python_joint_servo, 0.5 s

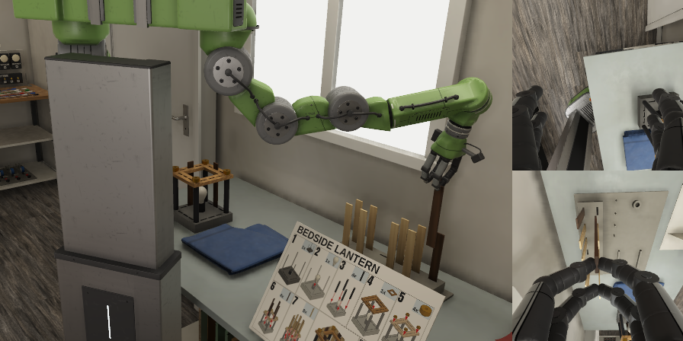R joints 71 44 46 14 135 146 -93, 309 -706 356, 15 20 -97, -84 54 -2, 0, tips 18 -8 146, 18 7 146, -18 5 145, -18 -4 145. L joints 30 -3 82 39 106 164 -145, 469 421 342, 0 0 -100, 75 -66 0, 126, tips 18 74 147, 18 -74 147, -18 -74 147, -18 74 147. Torso joints 842. Base. Camera -1037 -604 826, 90 26 -34, 29 -95 4
right.servo_j([1.245, 0.767, 0.794, 0.252, 2.349, 2.548, -1.624])
right.gripper.move(0.000)
right.move_thumb(0.018, -0.008, 0.146)
right.move_index(0.018, 0.007, 0.146)
right.move_middle(-0.018, 0.005, 0.145)
right.move_ring(-0.018, -0.004, 0.145)
left.servo_j([0.527, -0.059, 1.435, 0.680, 1.853, 2.858, -2.537])
left.gripper.move(0.126)
left.move_thumb(0.018, 0.074, 0.147)
left.move_index(0.018, -0.074, 0.147)
left.move_middle(-0.018, -0.074, 0.147)
left.move_ring(-0.018, 0.074, 0.147)
torso.move(0.842)
base.move(0.000, 0.000, 0.000)

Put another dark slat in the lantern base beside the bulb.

right.servo_j([1.070, 0.592, 1.155, 0.198, 2.163, 2.806, -1.633])
right.move_thumb(0.018, 0.017, 0.131)
right.move_index(0.018, -0.030, 0.120)
right.move_middle(-0.018, -0.027, 0.123)
right.move_ring(-0.018, 0.029, 0.122)
left.servo_j([0.527, -0.056, 1.403, 0.712, 1.843, 2.870, -2.547])
torso.move(0.846)
